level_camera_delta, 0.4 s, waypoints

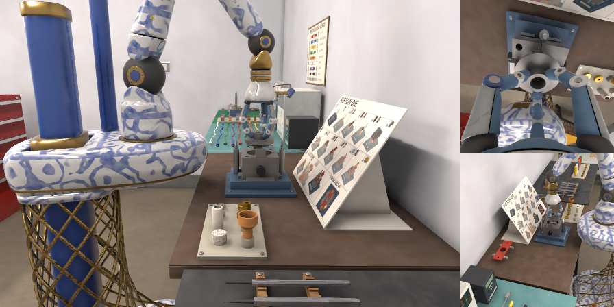R 86 171 954, 0 100 1, -37 0 -93, 30, tips 0 -21 145, 20 12 146, -20 13 147. Base. Camera 337, 0 24 97, 100 1 0

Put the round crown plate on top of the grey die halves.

R501500500499500500485t500528483i463478470m538477469 B500500500
